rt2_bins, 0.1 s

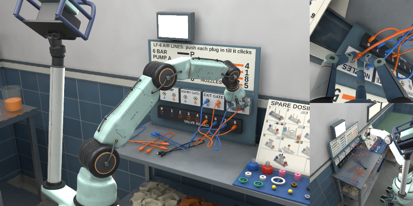R 707 -104 1081, 54 13 -83, -25 97 -1, 5, tips 0 -21 145, 3 3 146, -6 1 147. Base. Camera -728 -995 1677, 67 67 -32, 70 -71 -3

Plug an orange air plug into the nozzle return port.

0 130 128 129 128 130 133 211 128 128 128 128 128 128 128 128 128 128 128 128
